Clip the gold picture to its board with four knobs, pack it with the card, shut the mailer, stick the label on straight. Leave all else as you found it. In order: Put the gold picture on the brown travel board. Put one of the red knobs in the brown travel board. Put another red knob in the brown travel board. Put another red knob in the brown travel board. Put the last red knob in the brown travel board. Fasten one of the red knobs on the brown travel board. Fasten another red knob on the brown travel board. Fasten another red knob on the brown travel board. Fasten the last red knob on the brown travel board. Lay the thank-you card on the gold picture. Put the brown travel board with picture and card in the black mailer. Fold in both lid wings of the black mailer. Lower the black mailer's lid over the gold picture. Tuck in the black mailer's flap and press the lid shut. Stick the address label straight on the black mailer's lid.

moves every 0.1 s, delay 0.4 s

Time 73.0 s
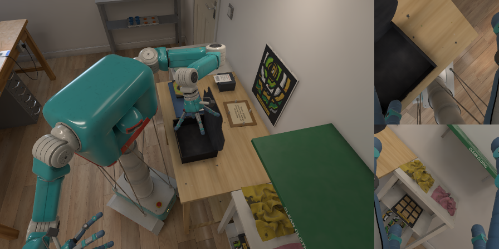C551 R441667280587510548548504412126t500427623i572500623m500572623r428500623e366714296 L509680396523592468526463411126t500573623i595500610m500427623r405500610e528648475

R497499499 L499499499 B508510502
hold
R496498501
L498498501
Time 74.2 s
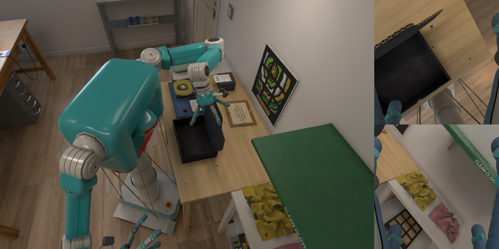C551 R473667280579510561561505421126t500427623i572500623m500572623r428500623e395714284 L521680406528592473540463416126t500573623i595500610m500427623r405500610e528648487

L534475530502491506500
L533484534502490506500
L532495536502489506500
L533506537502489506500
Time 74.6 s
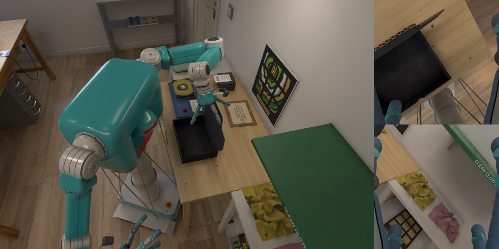C551 R473667280579510561561504421126t500427623i572500623m500572623r428500623e396714284 L524678407527593474542464417126t500573623i595500610m500427623r405500610e527647489

L532515537501489506500
L529521536501489505500
L526525535502490504500
L524527534502490504500
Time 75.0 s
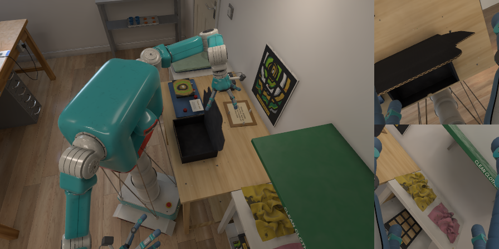C551 R473667280579510561561504421126t500427623i572500623m500572623r428500623e396714284 L538671422521596480557471423126t500573623i595500610m500427623r405500610e523644500

L524529533501489504500
L523532532502489504500
L521534531502490504500
L520534530501490504500
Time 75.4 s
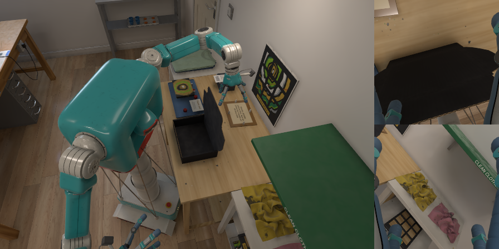C551 R473667280579510561561504421126t500427623i572500623m500572623r428500623e395714284 L551680439516598485571478433126t500573623i595500610m500427623r405500610e517648511

L520535530501489503500
L519536530502489503500
L519536529502489503500
L519537528502489503500
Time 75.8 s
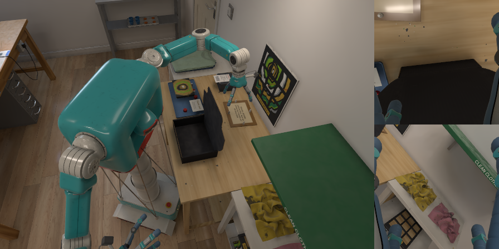C551 R473667280579510561561504421126t500427623i572500623m500572623r428500623e395714284 L561695453511599489582485445126t500573623i595500610m500427623r405500610e513653516

L518538528502489503500
L517538527502489503500
L517538527502489503500
L517539526502488502500
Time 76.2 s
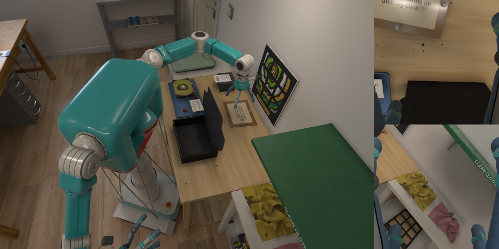C551 R473667280579510561561504421126t500427623i572500623m500572623r428500623e395714284 L570711467507600493591491460126t500573623i595500610m500427623r405500610e512658518

L517540526502487502500
L515537524502488502500
L509522515502493501500
hold
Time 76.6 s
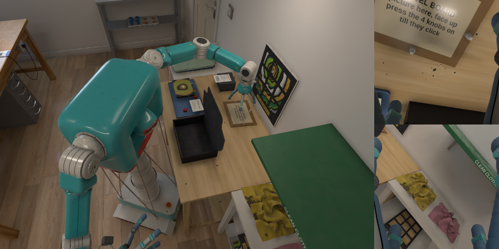C551 R473667280579510561561504421126t500427623i572500623m500572623r428500623e395714284 L577729479503600497597497476126t500573623i595500610m500427623r405500610e513666515

L500498500
hold
L498498501
L486496509502498495500
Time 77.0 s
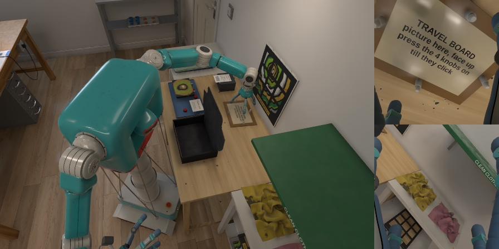C551 R473667280579510561561504421126t500427623i572500623m500572623r428500623e395714284 L583744489500600500600500492126t500573623i595500610m500427623r405500610e516673508

L471494519504497490500
L461493524504497489500
L458493525504496490500
L457493524503496491500
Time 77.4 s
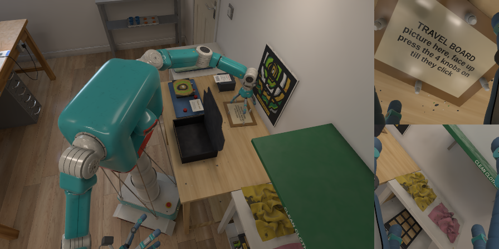C551 R473667280579510561561504421126t500427623i572500623m500572623r428500623e395714284 L583744489500600500600500492126t500573623i595500610m500427623r405500610e516673508

L457492523503496492500
L457491523503496494500
L457491523502497496500
L457492523501496497500
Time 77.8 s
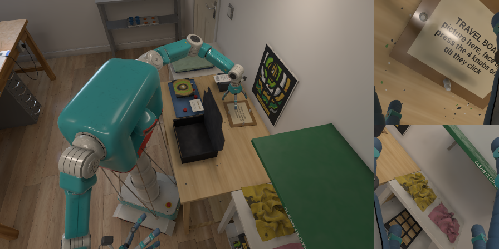C551 R472667280579510561561504421126t500427623i572500623m500572623r428500623e395714284 L569742499515599508599485496126t500573623i595500610m500427623r405500610e501666528

L457492523501496498500
L457492524500496500500
L457492524499496501500
L458491523498496503500
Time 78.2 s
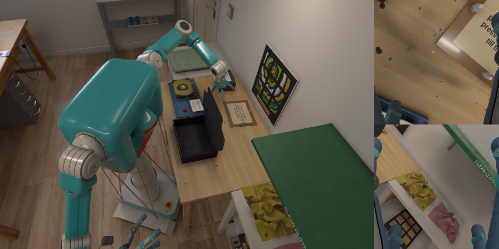C551 R473667280579510561561504421126t500427623i572500623m500572623r428500623e395714284 L550738510525596514597475501126t500573623i595500610m500427623r405500610e486651539

L458491524498496504500
L458492524497496505500e484467490
L458492524496496506500
L458493525495496508500
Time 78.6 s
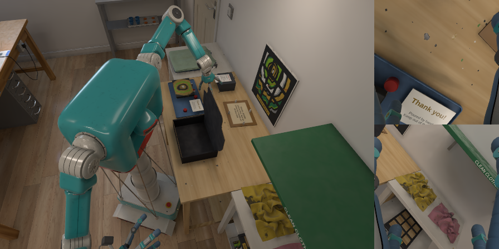C551 R473667280579510561561504421126t500427623i572500623m500572623r428500623e395714284 L531735520526595515596473507126t500573623i595500610m500427623r405500610e475633540

L458493526494496509500
L462493526494496510500e485487495
L464493526493496510500e478497502
L471495519493497508500e483500503
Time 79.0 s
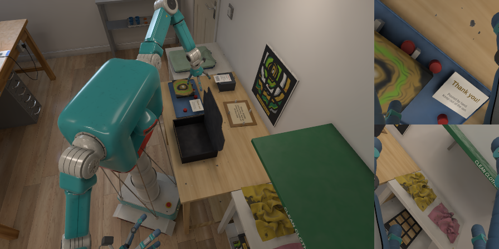C551 R473667280579510561561504421126t500427623i572500623m500572623r428500623e395714284 L512731531518598512597480514126t500573623i595500610m500427623r405500610e467617535

L485497509496499504500e495500501
Le500501501
hold
hold
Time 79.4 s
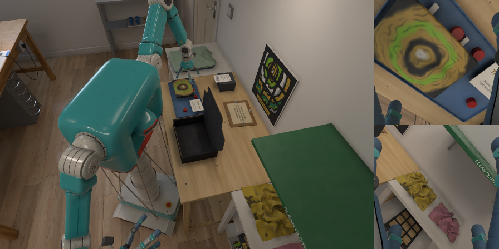C551 R473667280579510561561505421126t500427623i572500623m500572623r428500623e395714284 L494728542504600504597496522126t500573623i595500610m500427623r405500610e461610533

L496515494
L493531488
L492536487
L493533489
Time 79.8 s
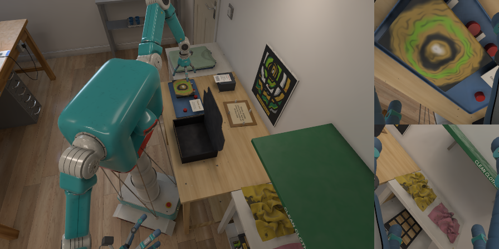C551 R473667280579510561561504421126t500427623i572500623m500572623r428500623e395714284 L490728544500600500597500523126t500573623i595500610m500427623r405500610e459610533

L494528491500501500500
L496524494500502500500
L499521497500504500500
L500518500500507500500
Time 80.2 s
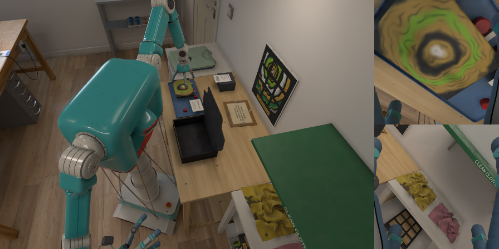C551 R473667280579510561561504421126t500427623i572500623m500572623r428500623e395714284 L488739540500600500597500523126t500573623i595500610m500427623r405500610e466617536

L500513501500511500500
L499510500500513500500
L500505500500509500500
Lt500498501i501500499
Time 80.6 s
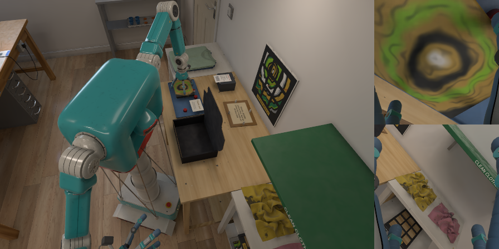C551 R473667280579510561561504421126t500427623i572500623m500572623r428500623e395714284 L487752537500600500598500518126t500574623i595500610m500427623r405500610e470629540

Li501500499
hold
Li499500500m500503500
Lt500499500m500505500
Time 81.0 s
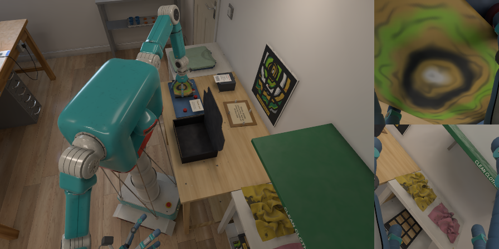C551 R473667280579510561561504421126t500427623i572500623m500572623r428500623e395714284 L486756538500600500600500504126t500574623i596500608m500427623r405500609e471632541

Lm500505500
Lm500501500
Lt500494502i499500501m500505502r501500500
Li497500503m500506503r503500503
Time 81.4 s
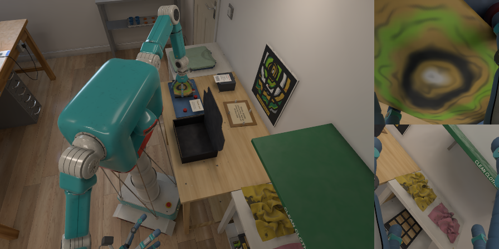C551 R473667280579510561561504421126t500427623i572500623m500572623r428500623e395714284 L486756538500600500600500503126t500573623i597500608m500428623r405500609e471632541

Lt500493502i495500504m500508502r504500504
Li494500505r505500504
hold
L500495500i495500504r505500504
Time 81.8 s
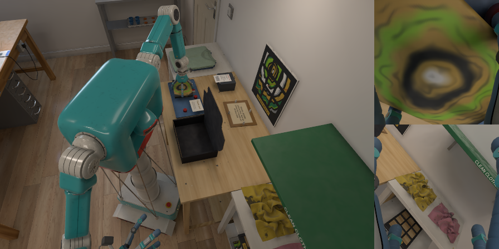C551 R473667280579510561561504421126t500427623i572500623m500572623r428500623e395714284 L486756538500600500600500503126t500572623i596500609m500431623r405500609e471632541

L500488500500500500500r505500504
L505482497
L512479493
L522478488500501500500
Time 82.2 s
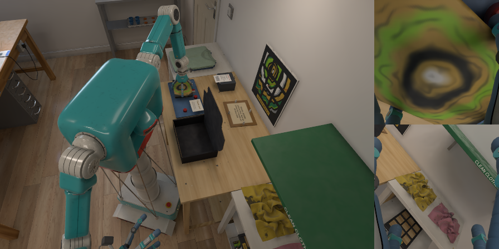C551 R473667280579510561561504421126t500427623i572500623m500572623r428500623e395714284 L486756538500600500600500503123t500570624i596500609m500433624r406500610e471632541

L532478483500502500500
L538479480500502500500
L540481478500502500500
L540482477500502500500
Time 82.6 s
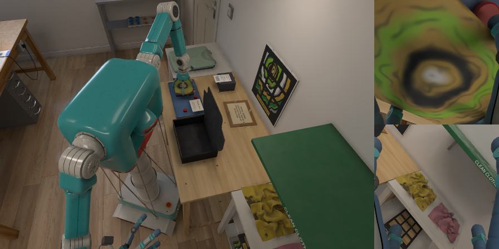C551 R473667280579510561561504421126t500427623i572500623m500572623r428500623e395714284 L489749536500600500600500503122t500569624i596500609m500434624r407500611e470626539

L540483478
L540486477500502499500
L541488476
L542491475500502500500
